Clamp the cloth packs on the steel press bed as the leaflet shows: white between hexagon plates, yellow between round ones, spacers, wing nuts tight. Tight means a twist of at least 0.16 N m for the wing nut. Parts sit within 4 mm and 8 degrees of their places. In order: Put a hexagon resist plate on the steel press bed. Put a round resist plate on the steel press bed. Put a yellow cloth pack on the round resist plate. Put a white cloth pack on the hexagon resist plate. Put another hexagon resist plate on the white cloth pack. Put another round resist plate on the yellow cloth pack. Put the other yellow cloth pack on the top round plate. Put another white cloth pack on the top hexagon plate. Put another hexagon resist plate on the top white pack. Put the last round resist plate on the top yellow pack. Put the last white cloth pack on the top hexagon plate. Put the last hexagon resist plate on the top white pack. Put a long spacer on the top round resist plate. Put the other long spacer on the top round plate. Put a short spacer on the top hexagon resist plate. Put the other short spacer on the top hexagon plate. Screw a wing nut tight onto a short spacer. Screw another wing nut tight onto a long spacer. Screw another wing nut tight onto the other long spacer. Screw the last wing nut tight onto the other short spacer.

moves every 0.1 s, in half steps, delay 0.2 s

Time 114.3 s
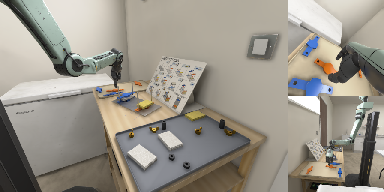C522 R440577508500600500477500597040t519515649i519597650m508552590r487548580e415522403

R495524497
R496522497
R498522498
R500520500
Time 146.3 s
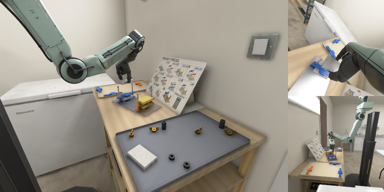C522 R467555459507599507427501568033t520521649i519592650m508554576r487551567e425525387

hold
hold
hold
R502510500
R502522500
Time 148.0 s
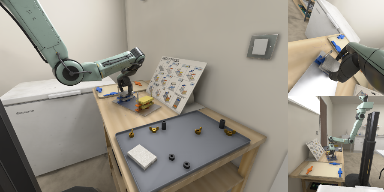C522 R467575459507599508427500568033t520521649i519591650m508554576r487551567e422526385

Rt500499500i500501500
hold
Rt500499500
Ri500501500
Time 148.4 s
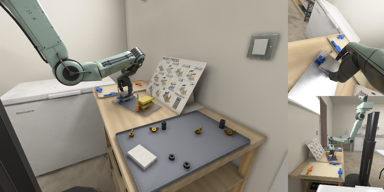C522 R467575459507599508427500568034t520519648i519593650m508554576r487551567e422526385

Rt500498500i500503500
R500496500t499493500i500507500m500499504r500499503
R500480500m500499507r500498507
R500466500t500496500i500503500m500500507r500497508
R500474500m500500507r500498508
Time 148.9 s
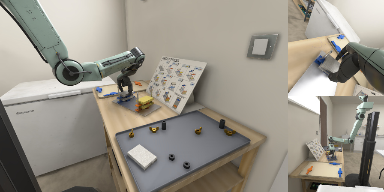C522 R467575459507599508427500568038t520517649i519595650m508554576r487551568e422526385

Rm500500506
Rm500499505r500500503
Rr500500502
R500494500t500502500i500498500m500500502
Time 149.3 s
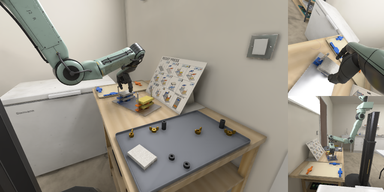C522 R467570459507599508427500568045t520512649i519600650m508553585r487548577e422526385

R500470502500502500500t500501500i500499500
R494444507500506500500t500508500i501493500m500500499r500500499
R476432526500514500500t500502500i500498500m499500500r500501500
R456436548500520500500t500502500i500498500
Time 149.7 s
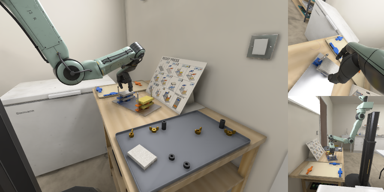C522 R467567459507599508427500569043t520513649i519599650m508552589r487548580e423526385

R437476567500522500500t499500500m500500501r500500501
R429520577500522500500t500501500
R427550577500522500500
R434562572502522500500
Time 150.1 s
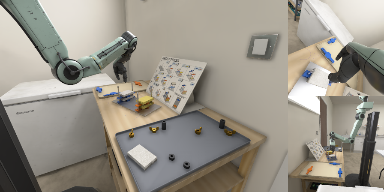C522 R458556469509599506437501578038t519516649i520596650m508552589r487549580e419526387

R443564560504522501500
R456560546504518501500
R474550525502512500500
R490538510502508500500
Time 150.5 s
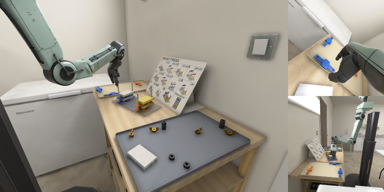C522 R444568484509600504451501587038t520517649i520596650m508552590r487548580e412527387

R498524502
hold
hold
R500500500
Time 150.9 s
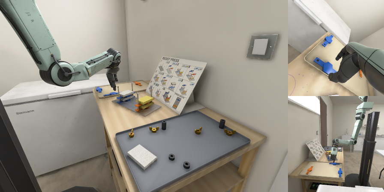C522 R440577488509600504457501590038t520517649i520596650m508552590r487548580e410528387

hold
hold
hold
R494512509497500505500
R489522516496500511500
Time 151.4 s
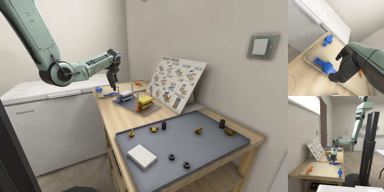C522 R440577488509599504457500590038t520517649i520596650m508552590r487548580e410528386

R488522518495500513500
R491518514496500509500
R494516507497500505500
R498516500
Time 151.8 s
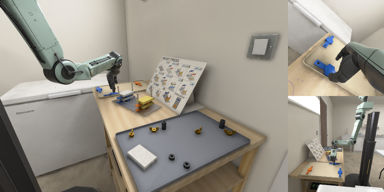C522 R438580491502600501457500590038t520517649i520596650m508552590r487548580e412527390

R500512498
R500508500
R498504508
R495502513
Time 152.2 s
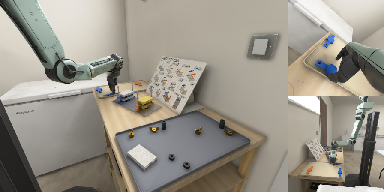C522 R437584491500600500457500590038t520517649i520596650m508552590r487548580e412526392

R493502515
R493500513
R493500513t500501500
R493500515t500502500
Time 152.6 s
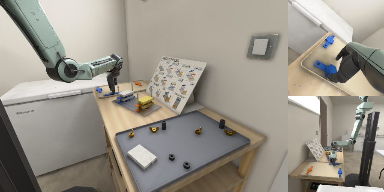C522 R436584494500600500457500590039t520516649i520596650m508552590r487548580e413526393

R493500515
R493500513502500498500
R497496505503500495500
R501490494504500491500
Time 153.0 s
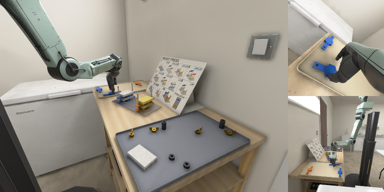C522 R434584497500600500457500590038t520517649i520596650m508552590r487548580e413525395

R506484483506500489500
R507484475506500489500
R506490481504500493500t500499500
hold
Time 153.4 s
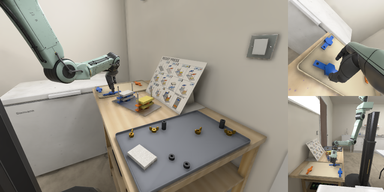C522 R435582495507600503457500590037t520518649i520596650m508552590r487548580e411526392

R502500500
hold
hold
hold
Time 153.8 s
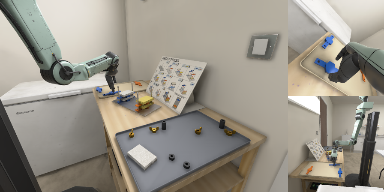C522 R436581494509599505457500590038t520517649i520596650m508552590r487548580e410527389

hold
R498504498500492500500
R499510496500482500500
R499510496500482500500
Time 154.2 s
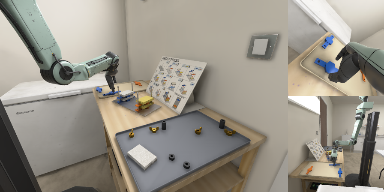C522 R436581493509599505456500590038t520517649i520596650m508552590r487548580e410527389

R498508498500486500500
R498514498500492500500
R500520498
R500520498
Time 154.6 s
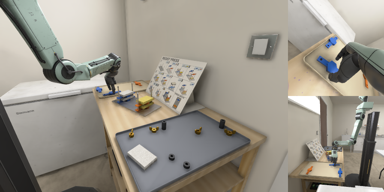C522 R436583493509599506446500584038t520517649i520596650m508552590r487548580e411527391

R500514500
R500508500
hold
hold
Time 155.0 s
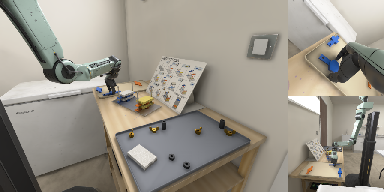C522 R436587493509599506446500584038t520517649i520596650m508552590r487548580e411527391

Rt500503500i500497500
Rt500507500i500493500
Rt500510500i500490500
Rt500501500i500499500
Rt500510499i501491499m500500498r500500498
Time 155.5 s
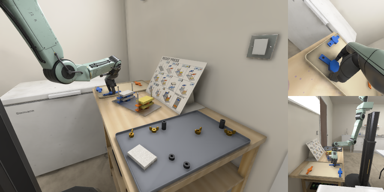C522 R436587493509599506446500584032t520520649i519591650m508552590r487548580e411527391

Rt501519496i502481496m500499496r500500496
Rt502527494i503474494
Rm500500496r500500496
Rt502527493i504474493m500500496r500500497
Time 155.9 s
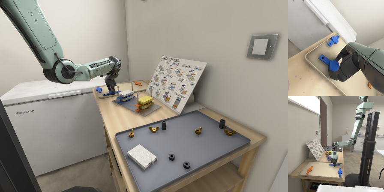C522 R436587493509599506446500584025t519525648i519587650m508552587r487548577e411527391

Rm500500496r500500497
Rm500500496r500500497
Rm500500496r500501497
hold
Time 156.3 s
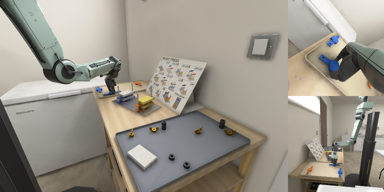C522 R436587493509599506446500584024t519526648i519587650m508552583r487548574e411527391

R500484500m500501497r500501497
R502454498
R511422488500496500500
R524402472500490500500m500501498r500501498
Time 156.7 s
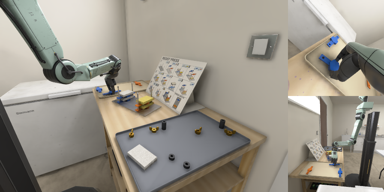C522 R436586493509599506446500584024t519526648i519587650m508552578r487549571e411527391

R542400455500486500500
R555410440498484502500
R568428428498484502500
R578450418498486500500
